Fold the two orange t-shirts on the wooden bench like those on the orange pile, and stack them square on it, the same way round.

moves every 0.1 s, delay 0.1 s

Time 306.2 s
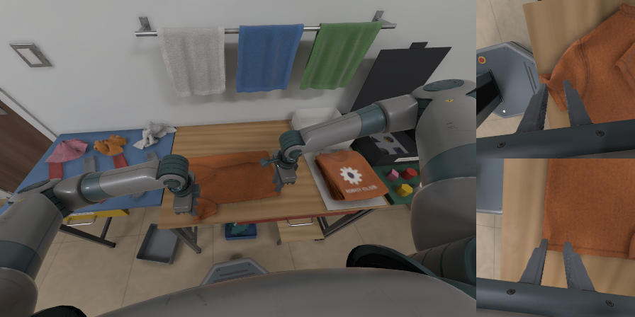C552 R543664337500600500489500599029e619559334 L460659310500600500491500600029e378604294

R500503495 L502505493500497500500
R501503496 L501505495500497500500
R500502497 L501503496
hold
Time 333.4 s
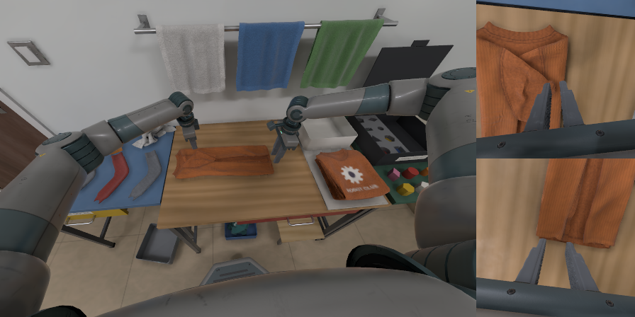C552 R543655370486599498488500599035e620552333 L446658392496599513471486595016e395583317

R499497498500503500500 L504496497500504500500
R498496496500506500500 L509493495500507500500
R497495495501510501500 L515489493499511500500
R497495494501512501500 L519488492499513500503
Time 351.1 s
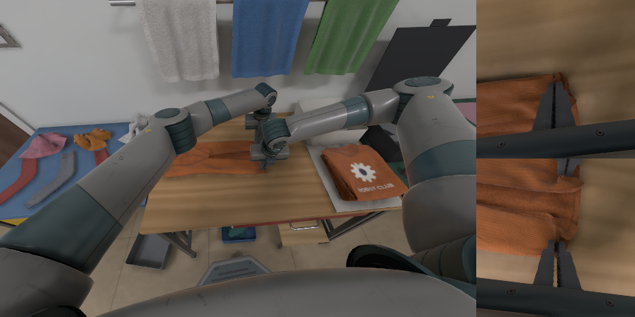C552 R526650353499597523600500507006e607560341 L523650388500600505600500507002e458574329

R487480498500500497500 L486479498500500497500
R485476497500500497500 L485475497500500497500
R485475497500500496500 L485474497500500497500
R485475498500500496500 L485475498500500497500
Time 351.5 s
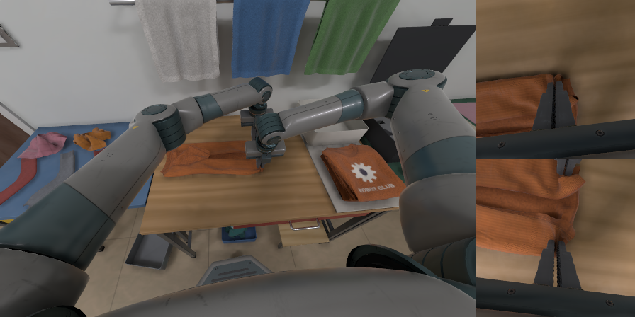C552 R522643353502597523600496507005e602555343 L519644387503600506600496507002e449571330

R486477498500500496500 L486476498500500497500
R487479499500500497500 L487479498500500497500
R490483498500500497500 L489483498500500497500
R493489498e491491504 L493489498
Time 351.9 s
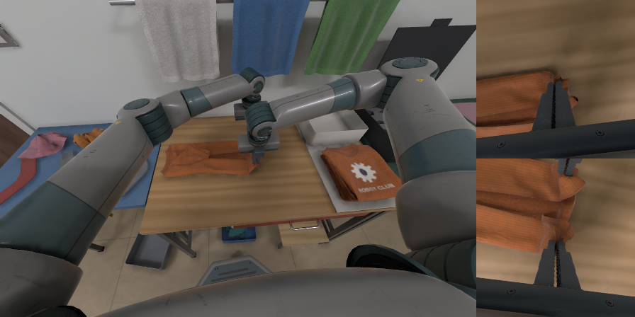C552 R518636352506597523599492507005e595551346 L515636387507600506600493507002e442568331

Re494494503
R499498499
hold
hold
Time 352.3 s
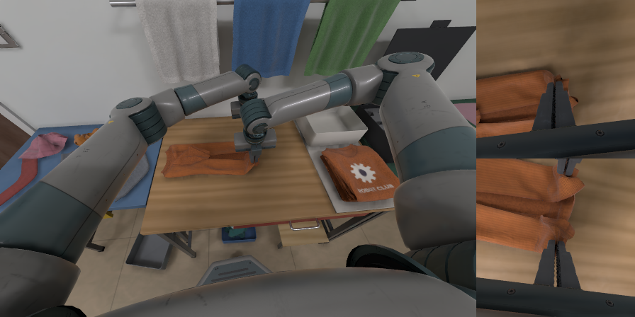C552 R517636352507597523599491507005e594551347 L514636387508600506599492507002e440569331

L499499499
hold
hold
R494493498 L494493498
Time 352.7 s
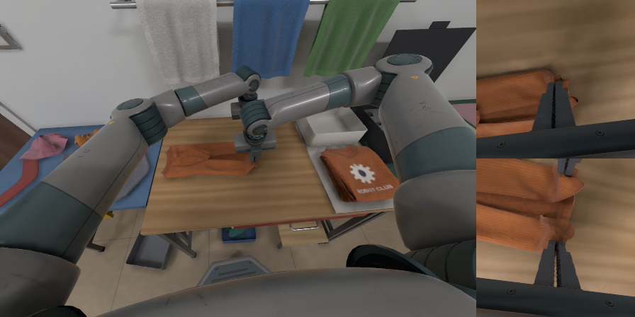C552 R517636352507597523599491507005e594551347 L513636387508600506599492507002e440569331

R489487498500500499500 L489487498500500499500
R483481498500500498500 L483480498500500498500
R480478498 L480478498500500497500
R478477497501500497500 L479476497
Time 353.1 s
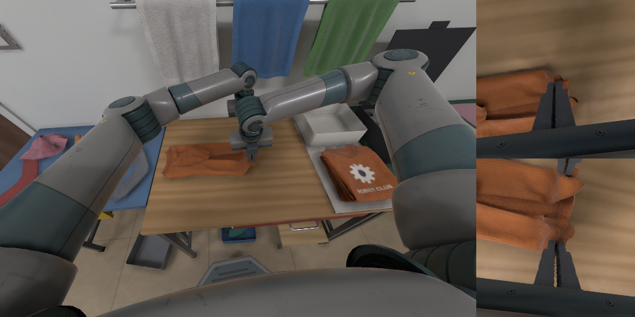C552 R512631352508597522599490507005e588548348 L509631387510599506599490507002e434567331

R477476497 L478475497500500498500
R475476497501500497500 L476475497500500498500
R474475497500500497500 L474476497500500497500
R472476497500500497500 L472476497500500496500
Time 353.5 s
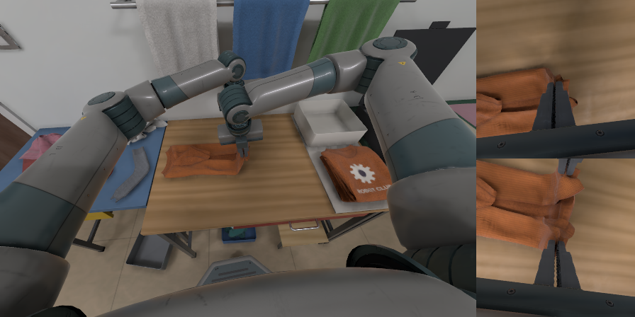C552 R504623351511597523599487507005e578542350 L501623386512599506599487507002e425564331

R471478497500500497500 L471477497
R470478497501500497500 L470478497500500497500
R470479497 L470479496500500497500
R469479496501500498500 L469480496500500497500
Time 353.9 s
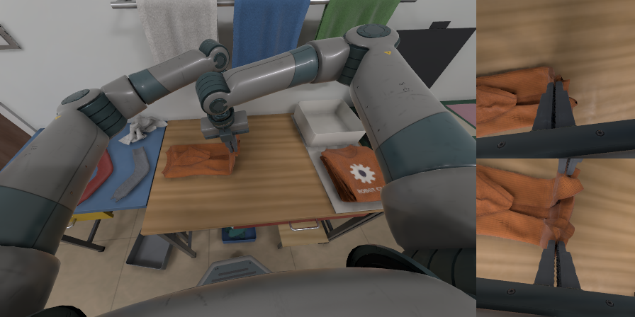C552 R495615351515596524598483507005e566538351 L491615385516598506598483507002e415562329

R468481496500500498500 L468481496500500497500
R468484496500500497500e461489497 L468484497500500497500
R467489497500500497500e461491496 L467489497
R466496497501500497500 L466495497500500498500e471501489
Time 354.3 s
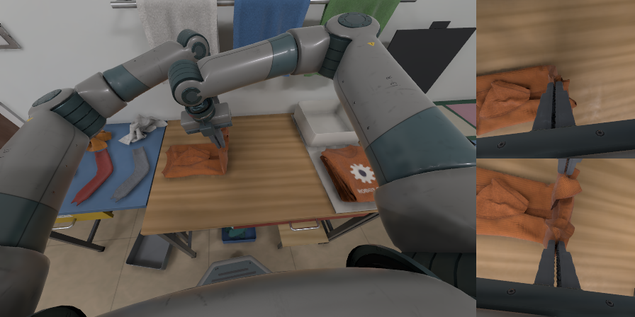C552 R482608350518595523598480507005e554532351 L479608385520598507598480507002e404560326

R465501497501500497500 L465501496500500497500
R465508496 L464507496
R464513496501500498500 L464513496500500497500
R465516497501500498500 L465516497
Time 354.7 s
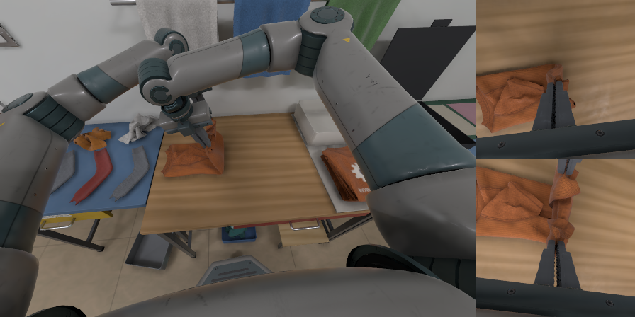C552 R471610349521595524597477506005e540533349 L468610384523597507597477507002e394561321

R467518497500499497500 L467519497500500497500
R469519497 L469519497
R471520497500500498500 L471520496500500497500
R473521497501500498500 L473521497
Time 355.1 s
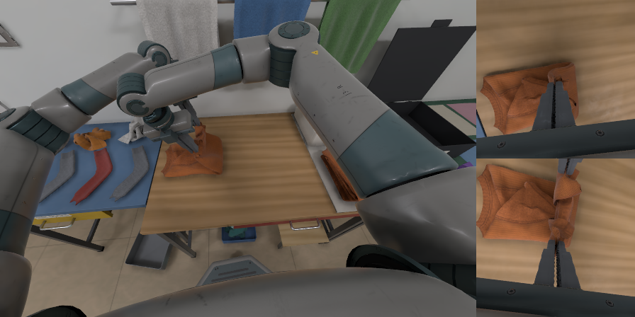C552 R460617348524594524596474507005e526538346 L457617383526596507596474507002e385566315

R474522497501500498500 L474522497500500497500
R476523497501500498500 L476523497
R478523497501500498500 L478524498501500497500
R480524498501500498500 L480523498
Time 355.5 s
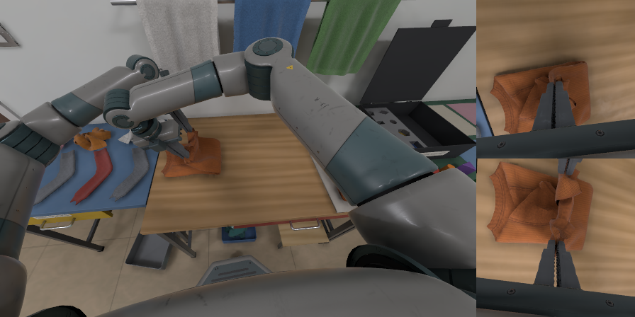C552 R451625348527593524595471506005e516545343 L448625382529596507595471507002e379572310

R482522498501499498500e474515488 L482522498501500498500
R484521498500500498500 L484520498500500498500
R486519498500500498500 L485519498500500498500
R487518498500500498500 L487518498500500497500
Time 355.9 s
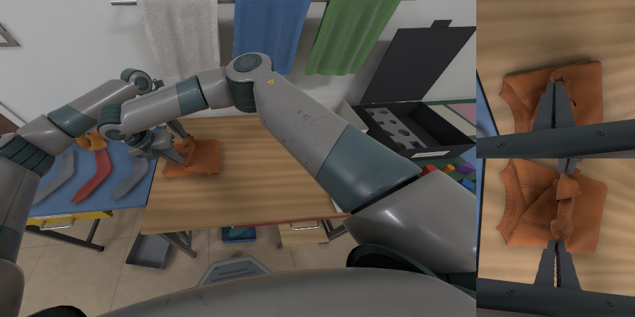C552 R444634347530592524594468506005e507550339 L441634382532595507594468506002e375576306

R488516498 L488516498
R489515498501499498500 L490515498501500498500
R491513499 L492513498501500498500
R493512498501500498500 L493512498
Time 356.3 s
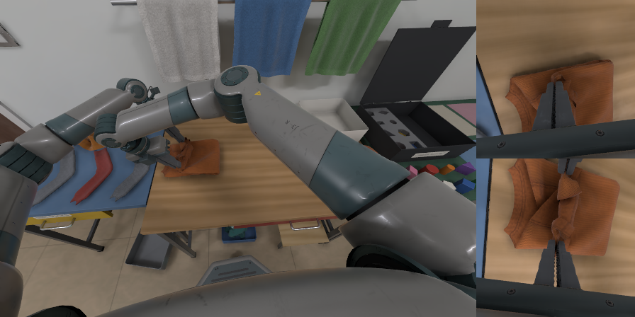C552 R441639347532592525594466507005e501554335 L438639382534594508594466506002e373580303

R495510499 L494511498500500498500
R497506499 L496506499
R499503499
hold
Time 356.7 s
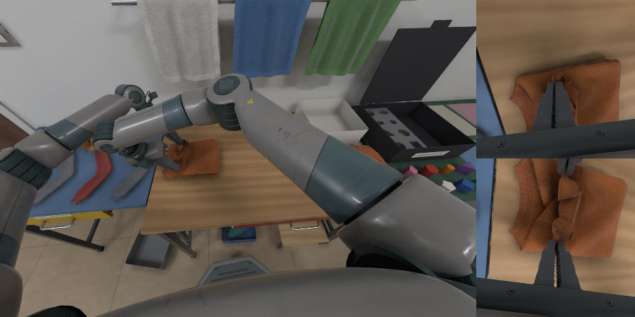C552 R439642347533591525593464506005e499557333 L436642382536593508593464506002e372582301

hold
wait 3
R502499500 L502499500e502498503
L504499500e503498504
hold
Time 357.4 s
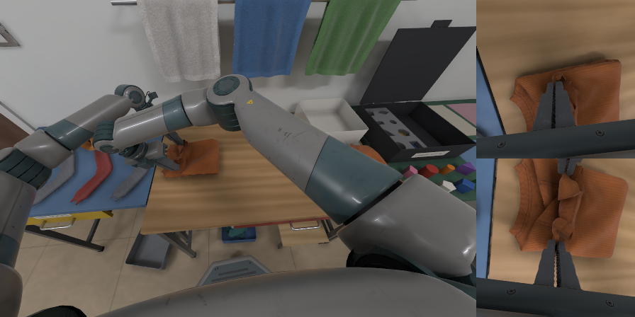C552 R439642347533591525593465506005e499557333 L436642382536593508593464506002e372581301

hold
hold
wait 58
R499500499 L499501499
R497502499500500499500 L496502499
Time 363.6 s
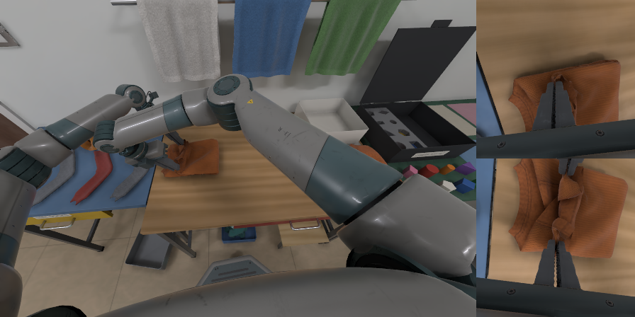C552 R439642347533591525593465506005e499557333 L436642382536593508593464506002e372581302

R495503499 L495503498
R495503499 L495503498
R495501499 L496502498500500501500
R496501499500500501510 L496501499500500502510
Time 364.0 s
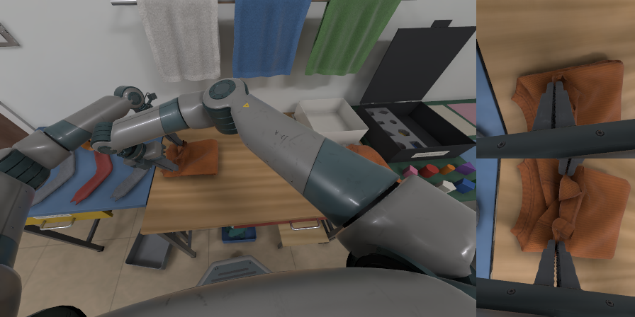C552 R437643347534591525593464506005e497558331 L435643382536593508593464506002e372581301

R497500499499500502507 L496500499500500503509
R497499499499500504507 L497499499500500504511
R497499499500500505500 L497499499500500504500
R498498499500500505504 L498498499499500505505
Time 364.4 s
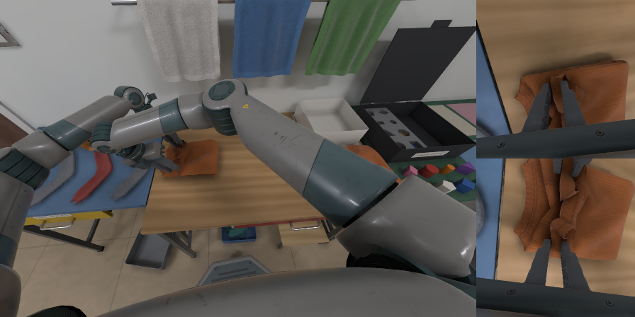C552 R436643347531592524594467507022e497558332 L433643381532594508594468506021e372581301

R499495499500500506500 L498495499499500506500
R499489499500500506500e509491507 L499489499500500507500
R500481499500500507500 L500480499500500507500
R500473499499500507500 L500474499500500507500
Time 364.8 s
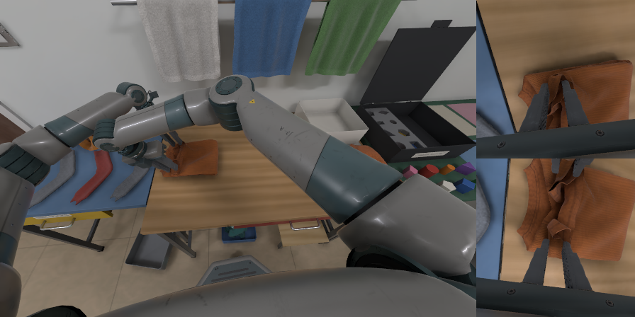C552 R435641347524594524596474507024e501556335 L432641381525597507597475507024e373578303

R500473499499500507500 L500472499499500507500
R501476500499500507497 L500476499499500507497
R502485500500500507497 L503484499499500507500
R505492500500500507500 L505492498500500506497
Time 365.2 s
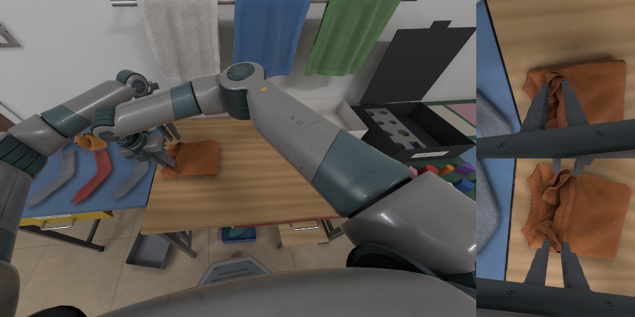C552 R435633347516596524598482507021e507551339 L432633381517598506598483507021e374573306

R510497501501500506500 L511497498500500506500
R516499503501500506497 L515499497500500506497
R521501504501500506500e529499514 L521501497499500506500e512500509
R525502505500500506497e534499515 L526501497499500506500e520497516
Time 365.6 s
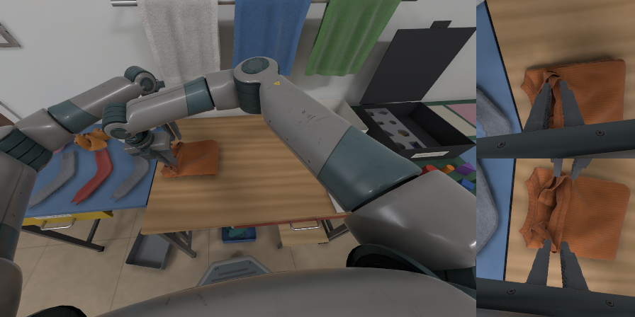C552 R439633348509597525599489507018e516551343 L436633381510599506599489507017e378571309

R530503506500500506500 L530502496499500506500
R533503507500500506500 L534502495500500506496
R537506508501500506500 L538506494500500506500
R537507508501500505500 L538507495500500506500
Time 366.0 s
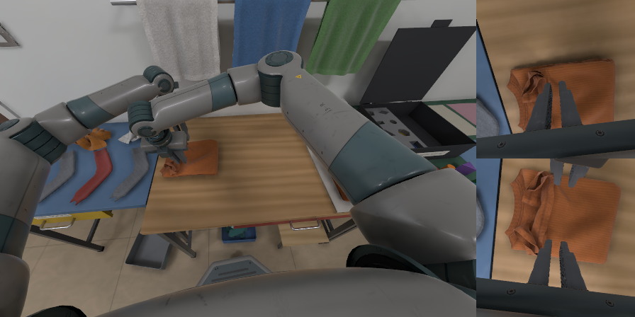C552 R449634351502597525600497507015e530550348 L447634380503600506600497507013e385570315

R527505506 L528505496
R514502503500500502497
R504499500500500500497
L500499498500500500500
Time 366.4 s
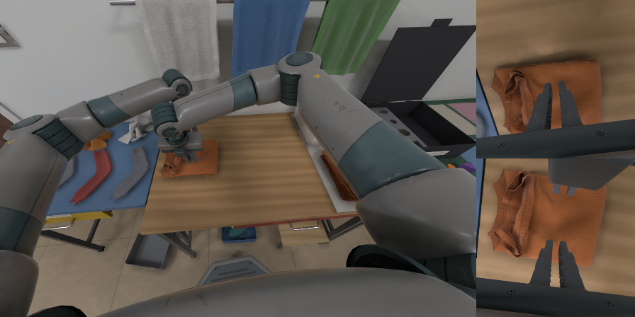C552 R456635352498597526600500507012e538551350 L453635379499600505600500507013e391571318

R500499499 L500499499
hold
hold
hold
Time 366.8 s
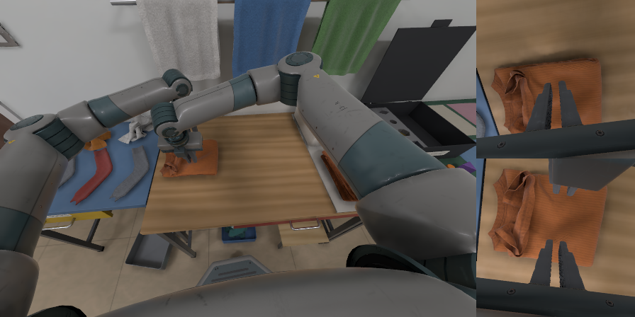C552 R456635352499597526600499507012e538551350 L453635379499600505600500507013e391571318

R499505499 L499505499
R497511499 L498511498
R495516499500500501500 L496516498
R494516499e492511498 L495516498
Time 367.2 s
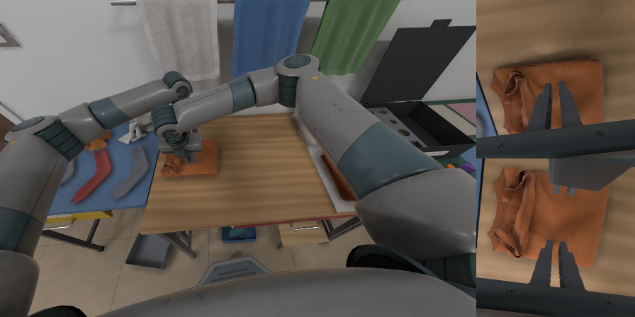C552 R455638352499597526600499507012e537554350 L453639379499600505600500507013e391573317

R493514499 L493514498
R492511499 L493511498
R492507499 L492508498
R491505499 L492505498
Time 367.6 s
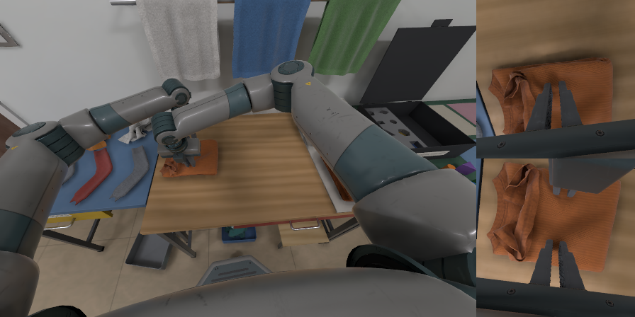C552 R452643352498597526600500507012e534556349 L450643378499600505600500507013e389575316

R490503499 L490503498
R488502498 L489501498
R487500498 L487500498
R486500498 L486499498
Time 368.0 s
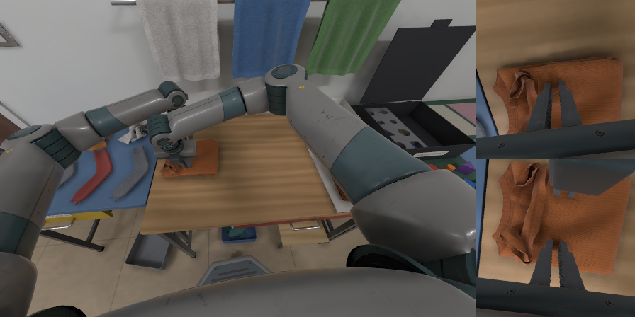C552 R448644352498597526600500507012e530558348 L446644378499600505600500507013e386575314

R485499498 L485500498
R485500498 L484500498
R484499498 L485500498
R485500498 L484499498
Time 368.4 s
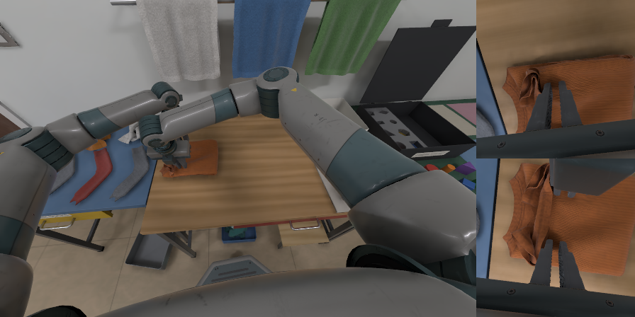C552 R442645352498597526600500507012e525559346 L440645377499600505600500507013e383575312

R485500498 L485500498
R485501497e485501494 L485500499
R485500497 L485500499
R485500497 L485500499
